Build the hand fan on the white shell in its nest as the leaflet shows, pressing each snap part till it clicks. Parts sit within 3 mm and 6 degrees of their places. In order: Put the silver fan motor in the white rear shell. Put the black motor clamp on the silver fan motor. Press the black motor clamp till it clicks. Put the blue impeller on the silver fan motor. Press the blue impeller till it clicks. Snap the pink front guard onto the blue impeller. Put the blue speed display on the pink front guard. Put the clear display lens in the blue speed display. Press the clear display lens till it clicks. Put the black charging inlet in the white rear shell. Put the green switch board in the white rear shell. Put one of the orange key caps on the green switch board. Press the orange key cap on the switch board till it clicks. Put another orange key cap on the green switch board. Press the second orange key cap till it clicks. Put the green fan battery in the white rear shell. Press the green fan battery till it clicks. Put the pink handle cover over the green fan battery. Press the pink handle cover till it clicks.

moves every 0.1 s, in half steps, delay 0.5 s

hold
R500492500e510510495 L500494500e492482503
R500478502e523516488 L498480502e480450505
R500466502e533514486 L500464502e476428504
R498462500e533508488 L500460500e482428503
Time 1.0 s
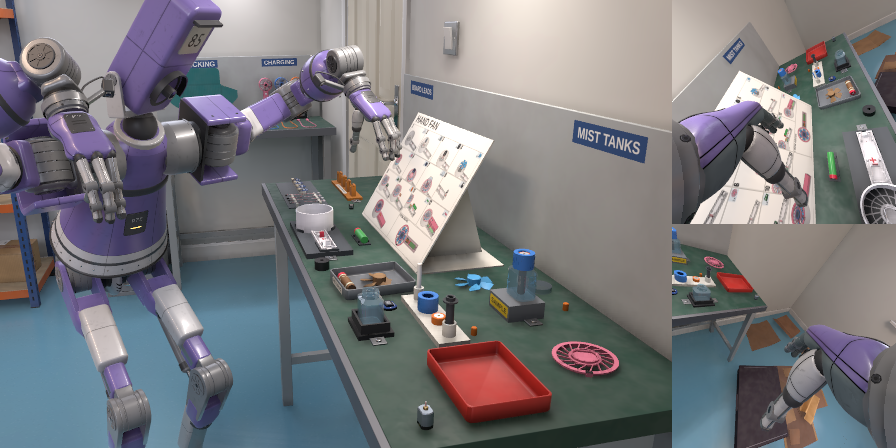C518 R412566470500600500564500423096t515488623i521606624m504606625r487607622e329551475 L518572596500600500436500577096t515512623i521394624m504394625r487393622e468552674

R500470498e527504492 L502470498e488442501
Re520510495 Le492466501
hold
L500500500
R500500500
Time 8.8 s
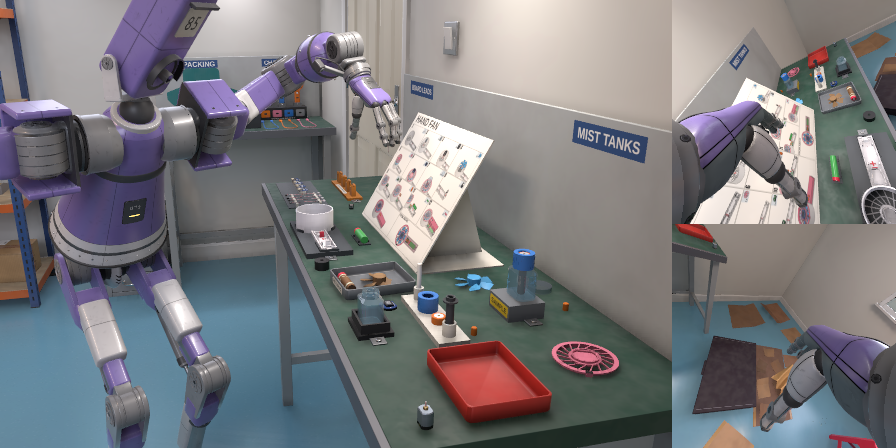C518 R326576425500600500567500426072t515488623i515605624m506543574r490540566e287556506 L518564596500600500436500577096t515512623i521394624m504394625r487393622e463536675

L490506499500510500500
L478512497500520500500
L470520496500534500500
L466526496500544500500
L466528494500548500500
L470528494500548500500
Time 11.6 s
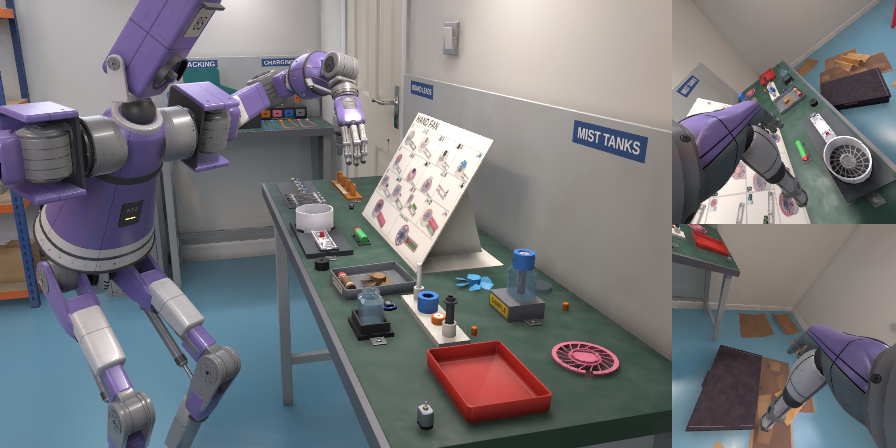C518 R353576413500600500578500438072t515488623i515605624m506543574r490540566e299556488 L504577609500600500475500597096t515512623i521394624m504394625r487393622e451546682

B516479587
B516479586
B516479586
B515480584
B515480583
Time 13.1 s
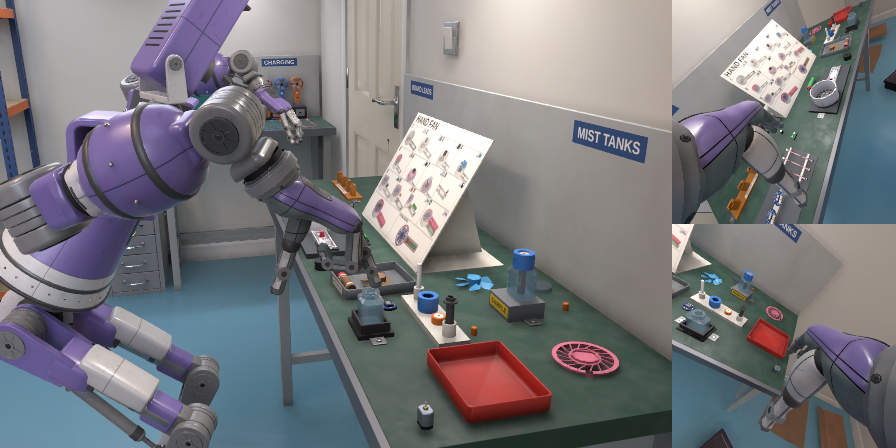C518 R500577421500600500599500516072t515488623i515605624m506543574r490540566e408556432 L456577664500600500412500547096t515512623i521394624m504394625r487393622e366546675

hold
hold
hold
hold
hold
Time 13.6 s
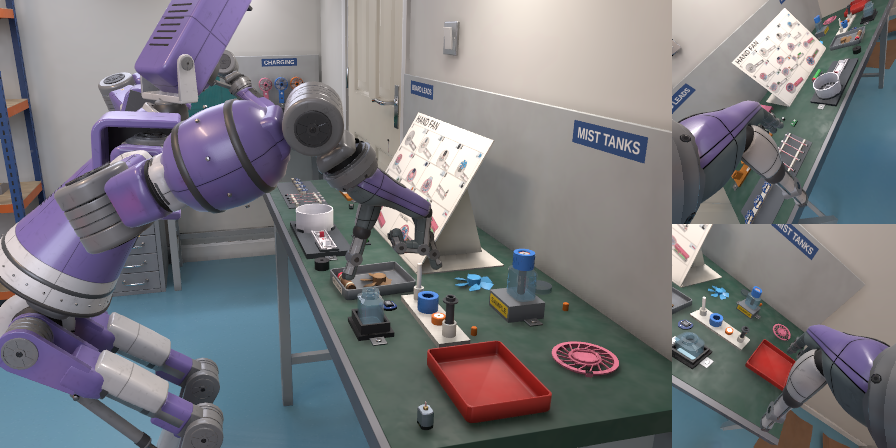C518 R518577431500600500596500528072t515488623i515605624m506543574r490540566e428556432 L446577668500600500407500536096t515512623i521394624m504394625r487393622e355546668

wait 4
R505514486t500501500i500496501
R512532471t500506502i500488502
R521556451t500511501i500483501
R526572438t500515501i500486501
R529582434500502500500i500489500
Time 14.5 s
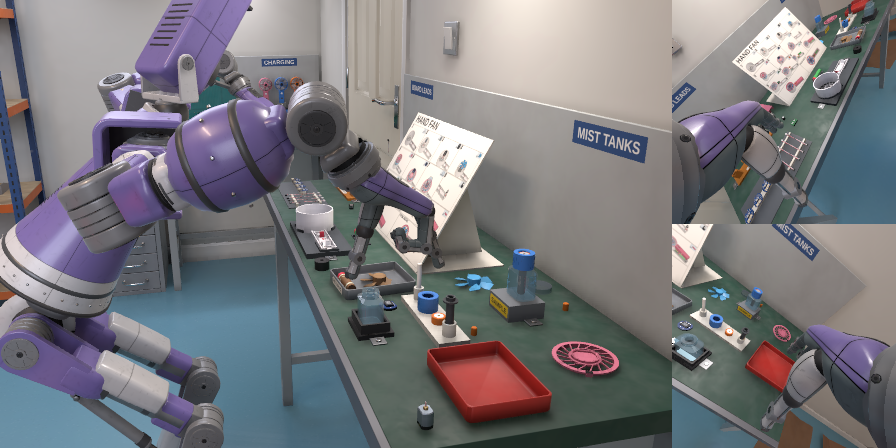C518 R518577432500600500596500528072t515488623i515605624m506543574r490540566e429556432 L446577669500600500407500536096t515512623i521394624m504394625r487393622e354546667

R526584436t500510500i500488500
R522576447t500511500i500489500
R517566461t500511500i500488500
R509552479t500510500i500495500
R503538492t500509500i500494500
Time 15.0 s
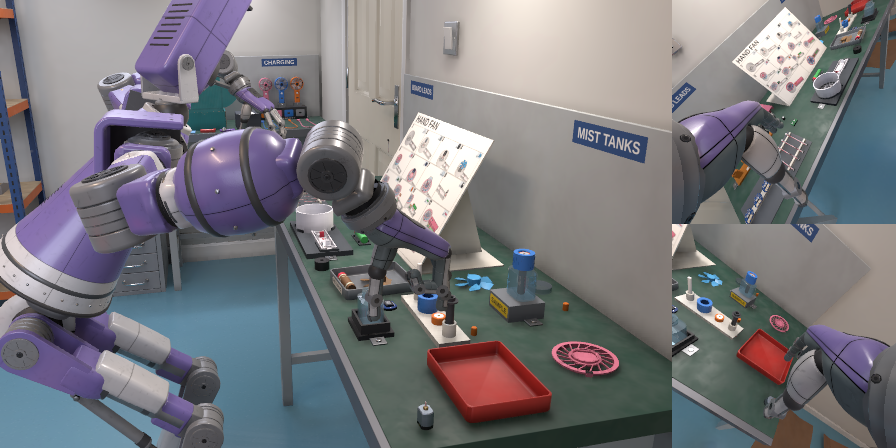C518 R523589421500600500596500528049t515502625i515587626m506543574r490540566e432557432 L446577669500600500407500536096t515512623i521394624m504394625r487393622e354546667

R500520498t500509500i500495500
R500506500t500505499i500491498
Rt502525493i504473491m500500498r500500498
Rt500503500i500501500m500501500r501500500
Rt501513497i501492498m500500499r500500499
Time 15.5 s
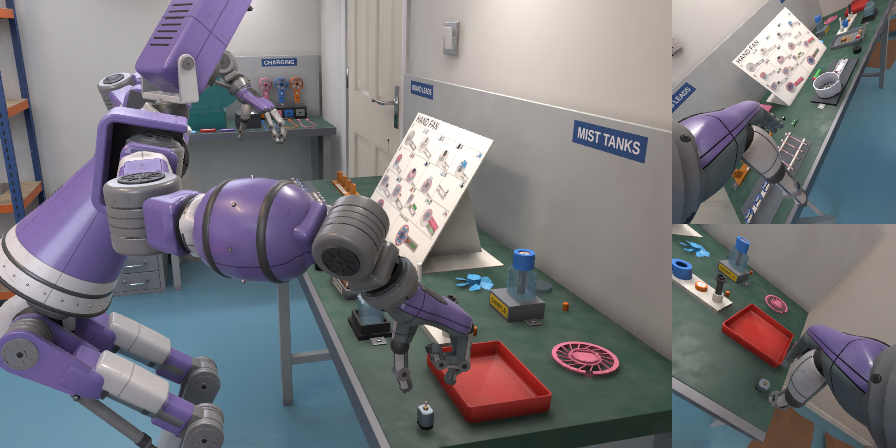C518 R527606411500600501596500527026t515517625i515572626m506543574r490540566e440559434 L446577669500600500407500536096t515512623i521394624m504394625r487393622e354546667

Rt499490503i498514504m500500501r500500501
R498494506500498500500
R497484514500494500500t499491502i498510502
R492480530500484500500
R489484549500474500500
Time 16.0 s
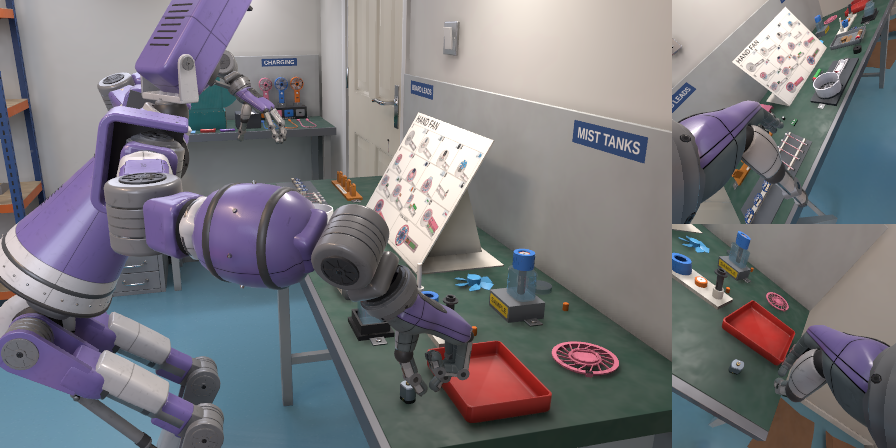C518 R527607411500600500596500527003t516533623i517558623m506544574r490540565e439559434 L446577669500600500407500536096t515512623i521394624m504394625r487393622e354546667

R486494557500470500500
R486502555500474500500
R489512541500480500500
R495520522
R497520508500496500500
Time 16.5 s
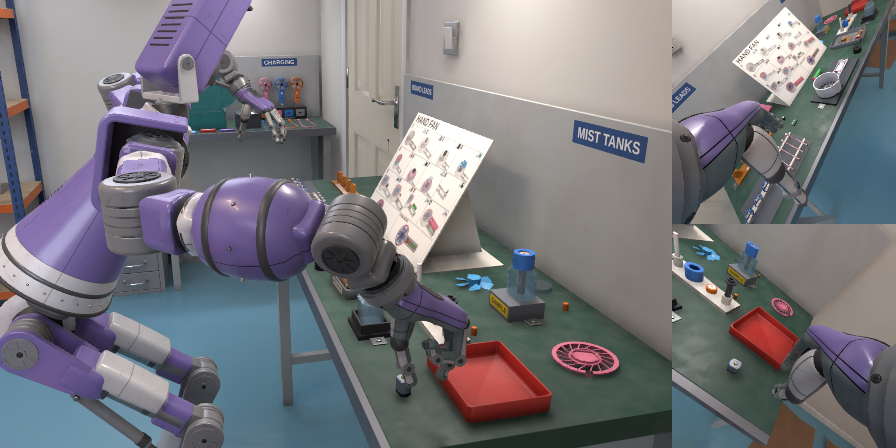C518 R526605415500600500594500534015t515526624i515567625m506544574r490540566e438559434 L446577669500600500407500536096t515512623i521394624m504394625r487393622e354546667

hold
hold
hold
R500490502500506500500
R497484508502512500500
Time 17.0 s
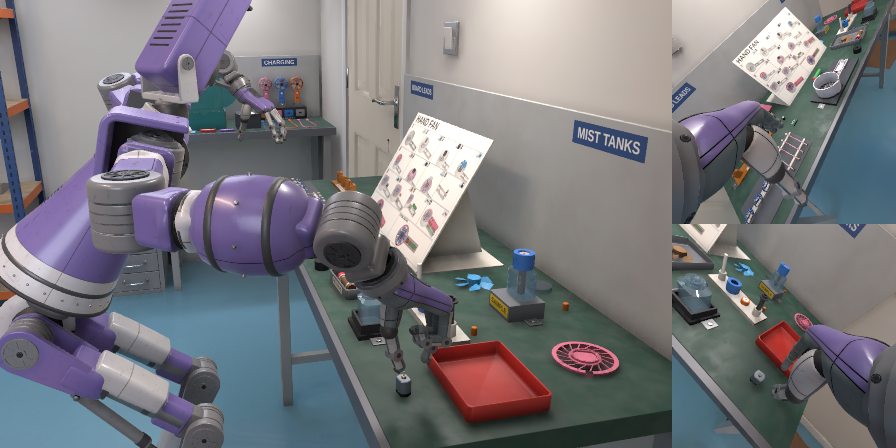C518 R524607425500600499587500549015t515526624i515567625m506544574r490540566e435558433 L446577669500600500407500536096t515512623i521394624m504394625r487393622e354546667

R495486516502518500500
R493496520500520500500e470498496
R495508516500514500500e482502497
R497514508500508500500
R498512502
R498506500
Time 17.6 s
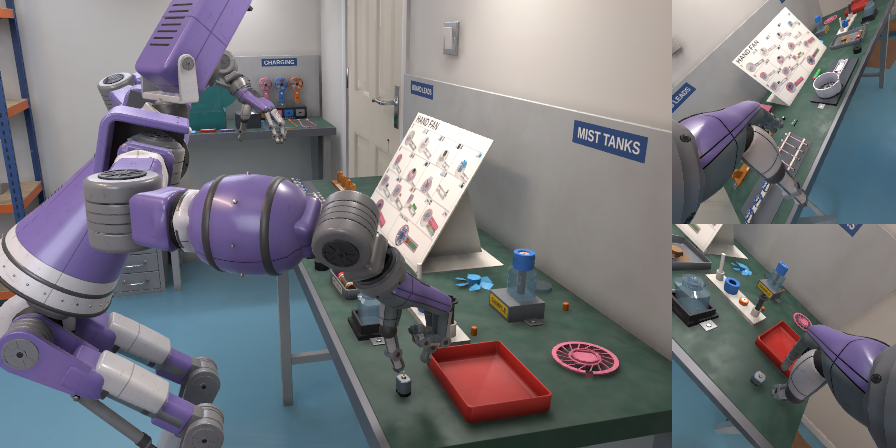C518 R523606426500600500589500546015t515526624i515567625m506544574r490540566e433557433 L446577668500600500407500536096t515512623i521394624m504394625r487393622e354546667

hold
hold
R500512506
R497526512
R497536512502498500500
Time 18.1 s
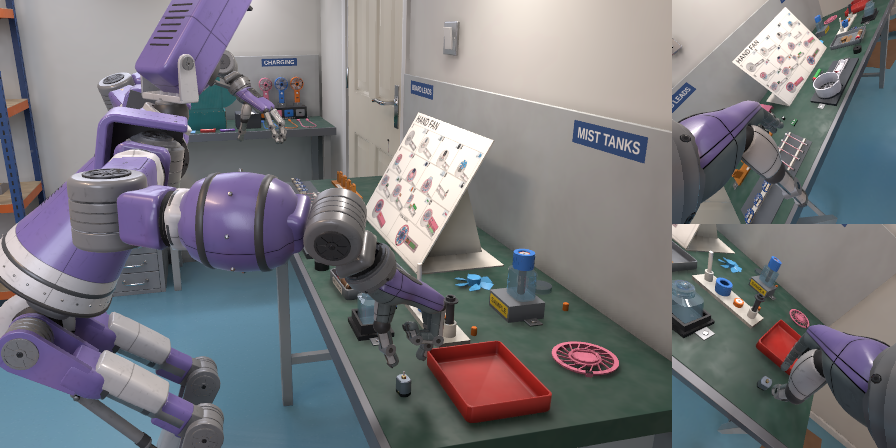C518 R522607429500600500593500536015t515526624i515568625m506544574r490540566e429557432 L446577669500600500407500536096t515512623i521394624m504394625r487393622e354546667

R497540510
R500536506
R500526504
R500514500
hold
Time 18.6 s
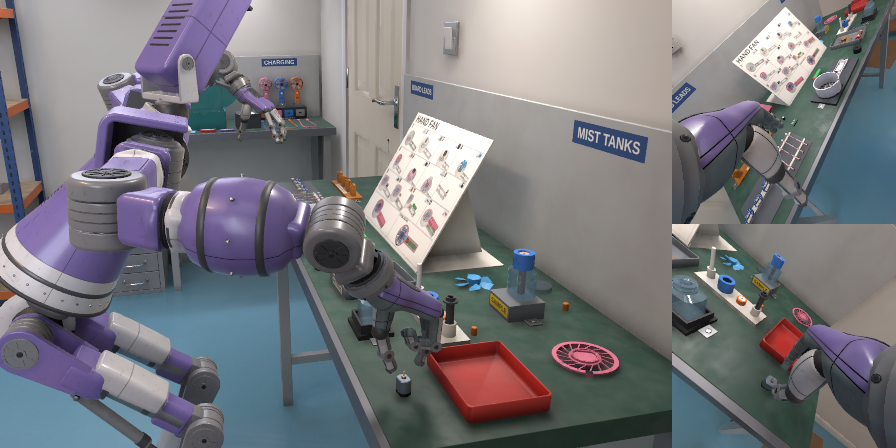C518 R522610430500600500593500537015t515526624i515568625m506544574r490540566e428557432 L446577669500600500407500536096t515512623i521394624m504394625r487393622e354546667

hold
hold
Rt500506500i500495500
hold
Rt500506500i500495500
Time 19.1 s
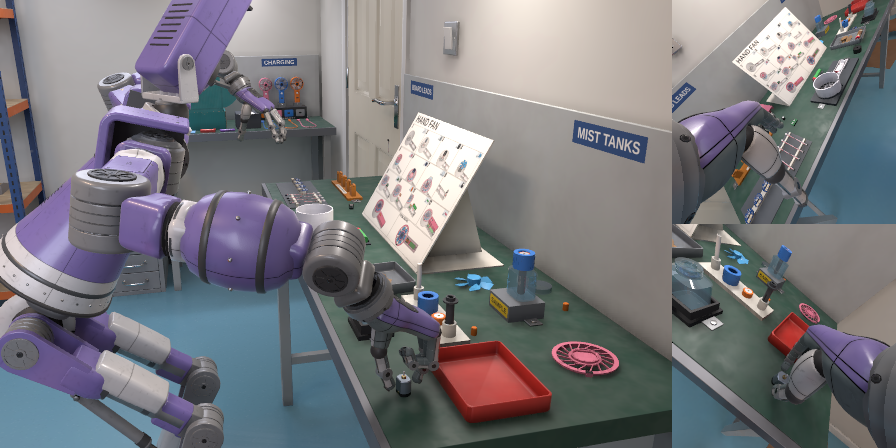C518 R522617431500600501593500537015t515526624i515568625m506544574r490540566e429557432 L446577669500600500407500536096t515512623i521394624m504394625r487393622e354546667

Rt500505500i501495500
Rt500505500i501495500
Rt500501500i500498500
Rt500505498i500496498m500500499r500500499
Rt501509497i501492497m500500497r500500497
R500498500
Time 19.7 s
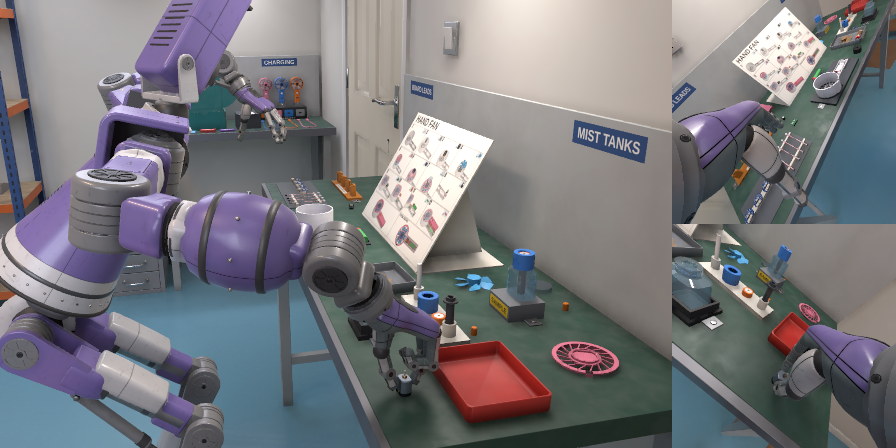C518 R522617431500600501593500537006t515532625i515562625m506543574r490540566e429557432 L446577669500600500407500536096t515512623i521394624m504394625r487393622e354546667

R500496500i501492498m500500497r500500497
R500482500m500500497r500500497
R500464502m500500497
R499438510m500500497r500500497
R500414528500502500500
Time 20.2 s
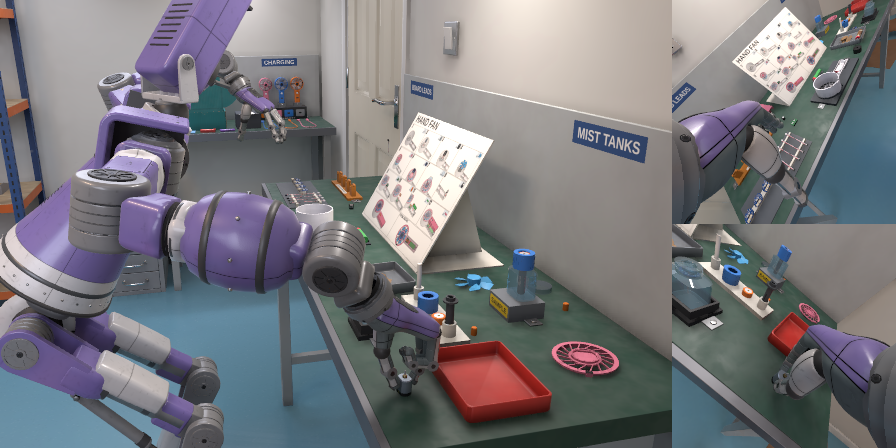C518 R522617431500600501593500537004t515534624i516560625m506544572r490540564e429557432 L446577669500600500407500536096t515512623i521394624m504394625r487393622e354546667

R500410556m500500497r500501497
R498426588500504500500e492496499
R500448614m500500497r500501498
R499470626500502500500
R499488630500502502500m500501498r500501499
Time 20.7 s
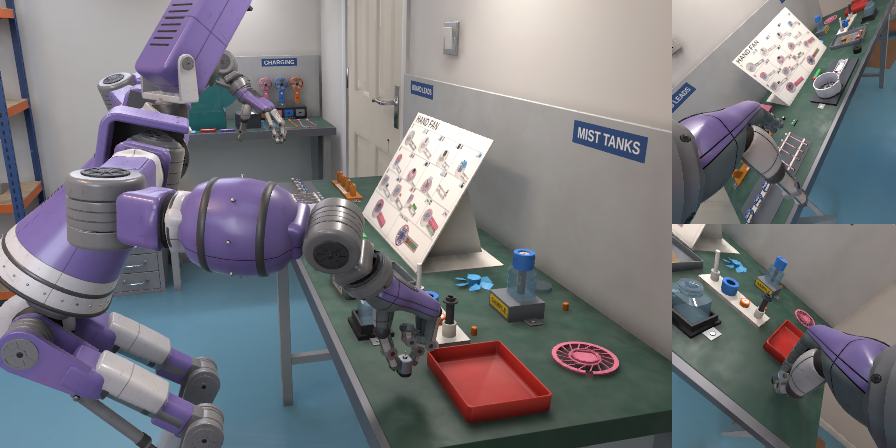C518 R522608432500600501593500537004t515533624i516560625m506544568r490540560e428557432 L446577668500600500407500536096t515512623i521394624m504394625r487393622e354546667

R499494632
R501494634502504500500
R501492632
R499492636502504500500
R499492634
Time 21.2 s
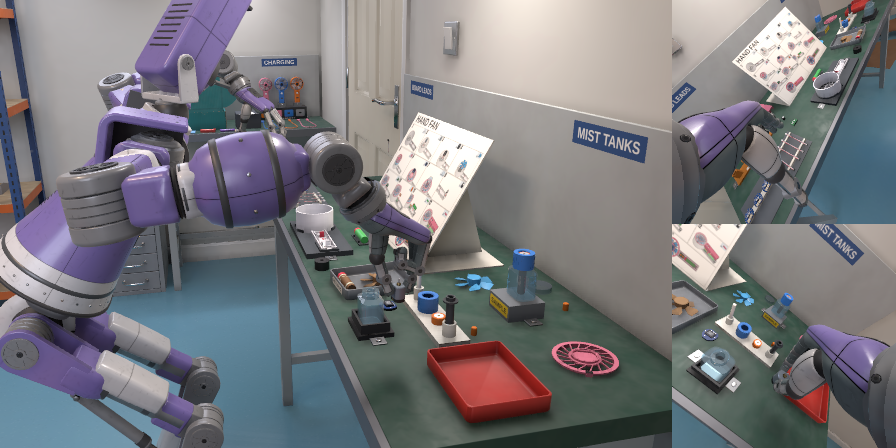C518 R521593458500600500594500535004t515534624i516560625m507544564r490542557e427555432 L446577669500600500407500536096t515512623i521394624m504394625r487393622e354546667

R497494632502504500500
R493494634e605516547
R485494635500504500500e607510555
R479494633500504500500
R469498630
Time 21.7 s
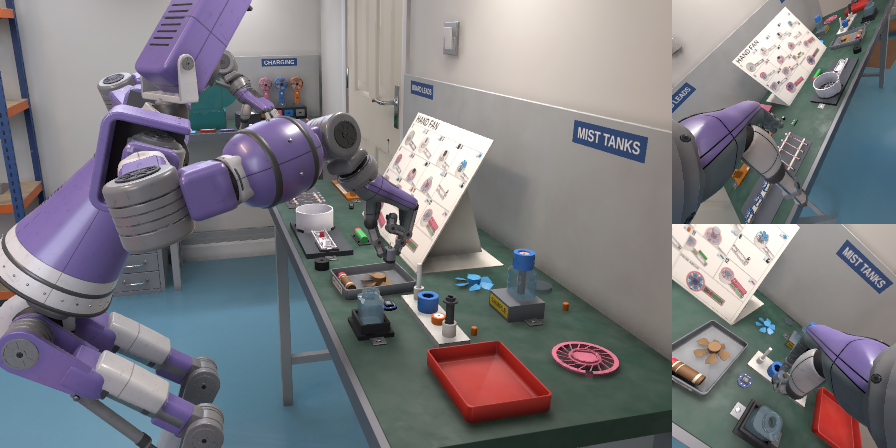C518 R521592492500600500595500532004t515534624i516560625m507545563r490542556e441557434 L446577669500600500407500536096t515512623i521394624m504394625r487393622e354546667

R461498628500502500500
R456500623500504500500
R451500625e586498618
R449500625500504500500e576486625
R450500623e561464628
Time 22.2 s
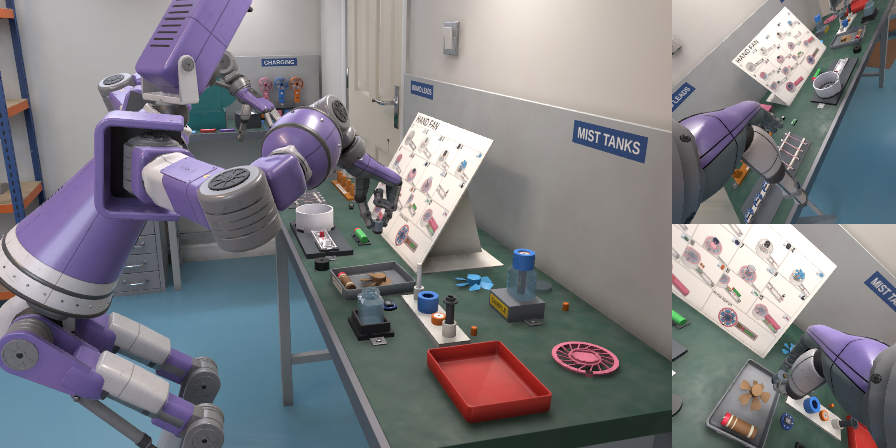C518 R517590526500600500596500529004t515534624i516560625m507545563r490542556e467562447 L446577669500600500407500536096t515512623i521394624m504394625r487393622e354546667

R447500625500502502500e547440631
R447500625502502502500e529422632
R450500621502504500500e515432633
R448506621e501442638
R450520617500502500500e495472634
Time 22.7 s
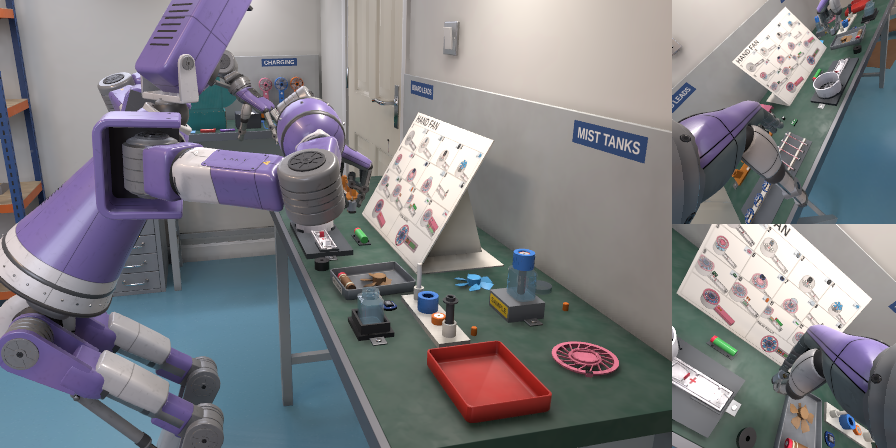C518 R505590558500600500596500526004t515534624i516560625m507545563r490542556e490562475 L446576669500600500407500536096t515512623i521394624m504394625r487393622e354546667

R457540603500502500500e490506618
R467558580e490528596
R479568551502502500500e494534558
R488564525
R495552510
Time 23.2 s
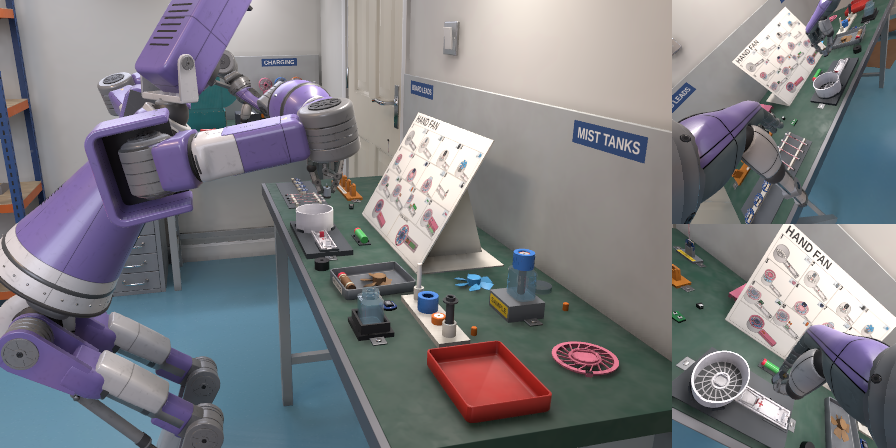C518 R492591589500600500597500524004t515534624i516560625m507545563r490542556e497546510 L446577669500600500407500536096t515512623i521394624m504394625r487393622e354546667

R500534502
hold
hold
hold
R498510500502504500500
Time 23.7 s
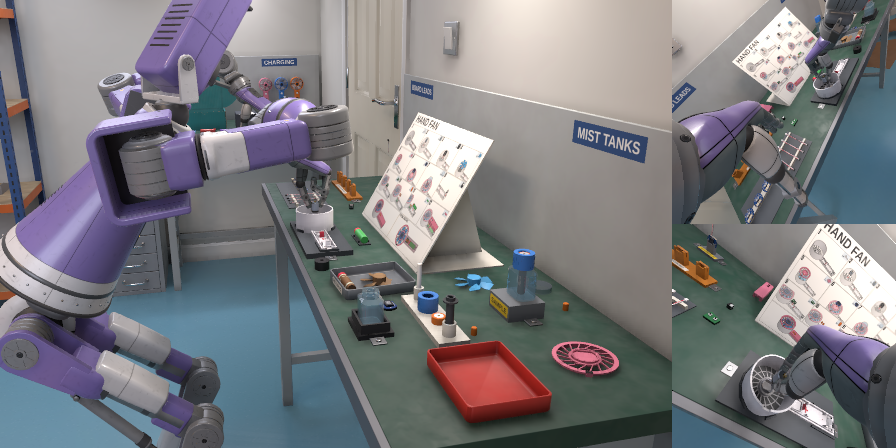C518 R485606604500600500598500522004t515534624i516560625m507545563r490542556e495550531 L446577669500600500407500536096t515512623i521394624m504394625r487393622e354546667

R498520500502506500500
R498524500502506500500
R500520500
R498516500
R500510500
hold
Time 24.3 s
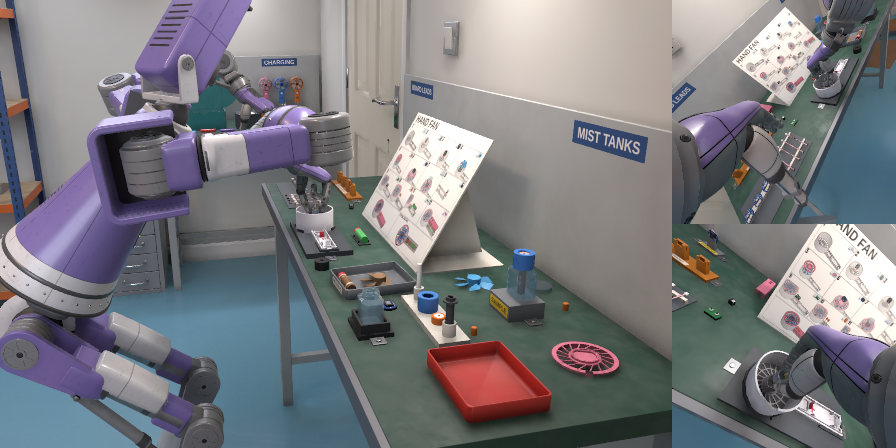C518 R485609604500600500598500521004t515534624i516560625m507545563r490542556e495554531 L446577669500600500407500536096t515512623i521394624m504394625r487393622e354546667

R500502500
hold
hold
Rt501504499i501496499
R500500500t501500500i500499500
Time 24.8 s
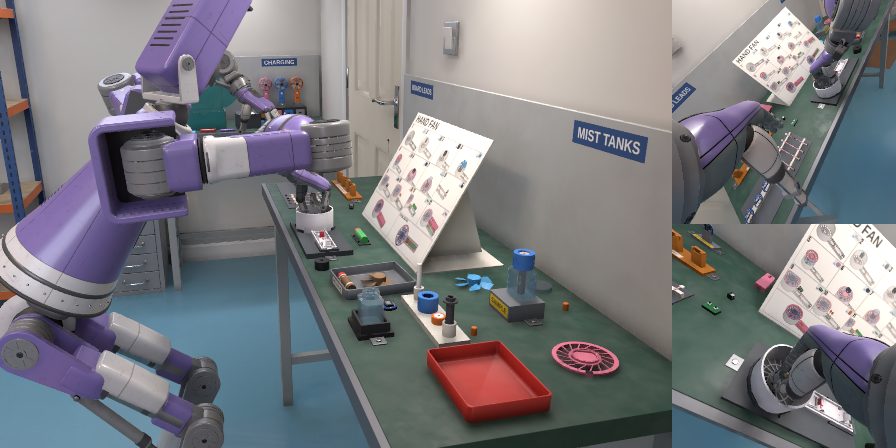C518 R485614604500600501598500519004t515534624i515560625m507545563r490542556e495557532 L446577669500600500407500536096t515512623i521394624m504394625r487393622e354546667

Rt500499500i500501500
Rt500498500i500502500
R500500500t500498500i500502500
R500496500t500498500i499503500
R500478498500498500500t500492500i499508500m500498503r500499504
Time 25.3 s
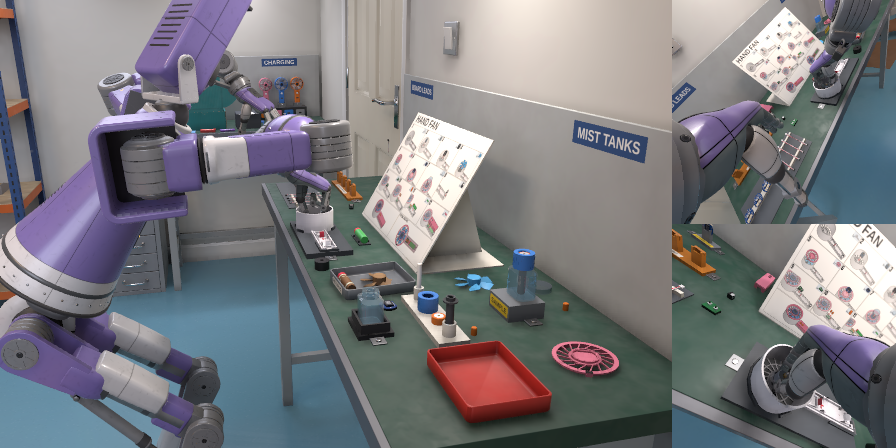C518 R485614604500600501598500519005t515533624i516561625m507545563r490542556e495557532 L446577669500600500407500536096t515512623i521394624m504394625r487393622e354546667

R500460494500492500500t500488500i500512500m500499503r500499505
R504452474500476500500m500499507r500499505e509464449
R507454450500460500500m500500506r500499505
R511464431500448500500m500500506r500499504
R509480422498442500500m500500504r500499503
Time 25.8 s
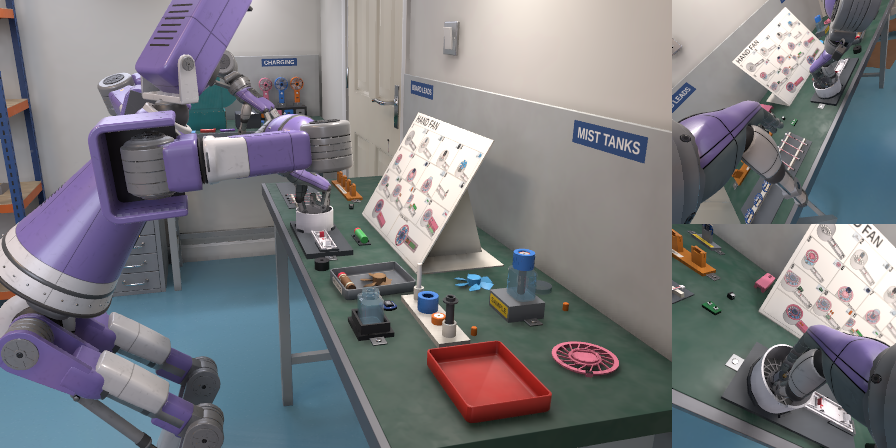C518 R485613604500600501598500519010t515530625i515564626m507545563r490542556e495557532 L446577669500600500407500536096t515512623i521394624m504394625r487393622e354546667

R509490420498438500500r500500502
R509496424500440500500
R511498427500440502500e469506368
R511500427498440500500e460506375 Le500500500
R511500425498440500500
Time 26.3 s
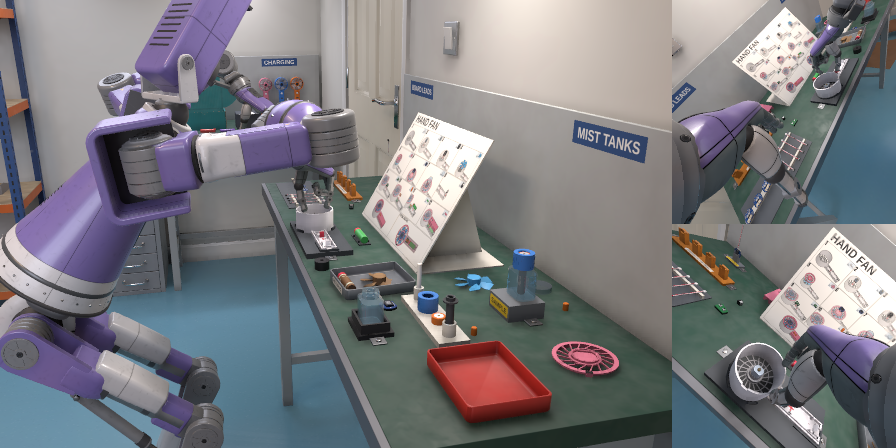C518 R487603594500600501588500547026t515519624i515575626m507543572r490540565e497550516 L446577669500600500407500536096t515512623i521394624m504394625r487393622e354546667

R509502424498440500500
R511498425500438500500
R511502425500440500500
R511506427500444500500
R511508427498446500500
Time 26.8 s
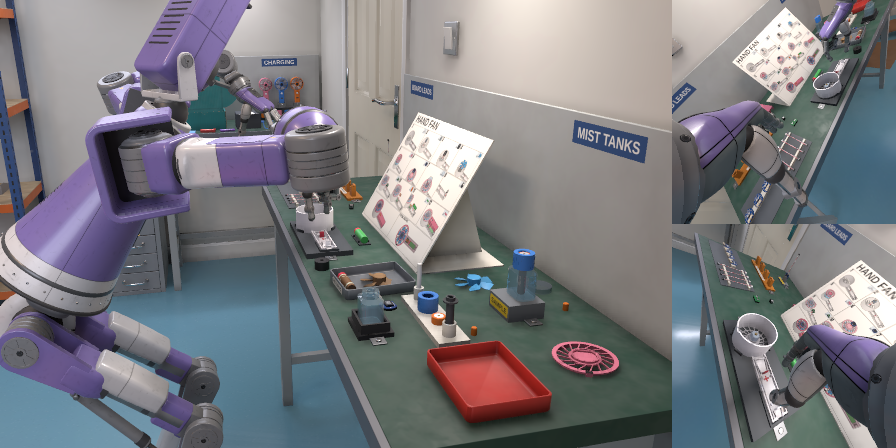C518 R489602574500600500551500586026t515519625i515575626m507543574r490540566e492552481 L446577668500600500407500536096t515512623i521394624m504394625r487393622e354545667

R508514438498454500500
R508520448500462500500
R504526468500474500500
R501528484498486500500
R500518496498494500500
